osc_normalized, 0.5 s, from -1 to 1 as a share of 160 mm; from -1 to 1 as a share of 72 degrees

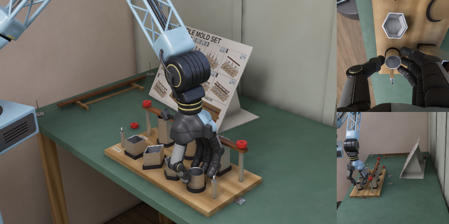R 274 -552 69, 3 -3 -100, 95 -31 4, 40, tips 0 -32 176, 30 27 178, 0 31 178, -30 25 178. Base. Camera -624 -1020 719, 77 47 -43, 50 -87 -5

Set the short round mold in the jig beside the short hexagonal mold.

[0.000, 0.000, 0.000, 0.000, 0.000, 0.000, 0.37, 0.000, -0.058, 0.007, 0.000, 0.039, 0.000, 0.000, 0.064, 0.011, 0.000, 0.039, 0.000, 0.000, 0.000, 0.000]
